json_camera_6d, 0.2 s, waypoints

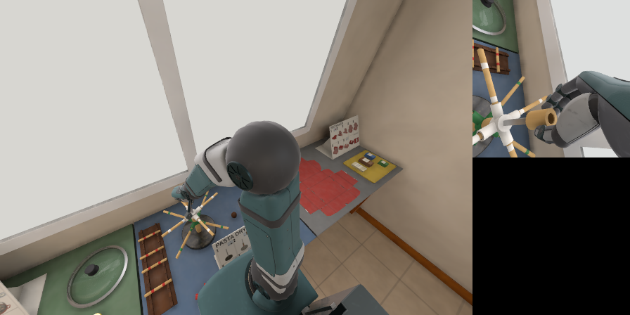R -220 191 714, 12 52 85, -94 -23 27, 22, tips 15 27 124, 24 65 125, 6 63 125. Base. Camera 966, 0 -74 -67
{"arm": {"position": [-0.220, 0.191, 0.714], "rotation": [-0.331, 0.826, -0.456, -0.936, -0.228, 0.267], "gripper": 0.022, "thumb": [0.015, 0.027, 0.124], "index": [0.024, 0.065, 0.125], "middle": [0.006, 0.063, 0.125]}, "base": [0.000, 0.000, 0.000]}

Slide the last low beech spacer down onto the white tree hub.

{"arm": {"position": [-0.219, 0.208, 0.728], "rotation": [-0.311, 0.843, -0.439, -0.944, -0.220, 0.245], "gripper": 0.007, "thumb": [0.015, 0.042, 0.120], "index": [0.023, 0.059, 0.123], "middle": [0.006, 0.054, 0.122]}, "base": [0.000, 0.000, -0.001]}
